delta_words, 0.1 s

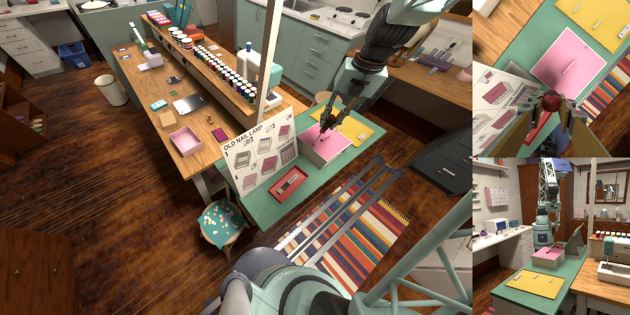R 404 491 507, 0 100 0, 92 0 -39, 31. Base. Camera 1565, 0 83 55, 100 0 0

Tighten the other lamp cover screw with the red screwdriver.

R right 1 near 1 ccw 21 close 31 B500500500
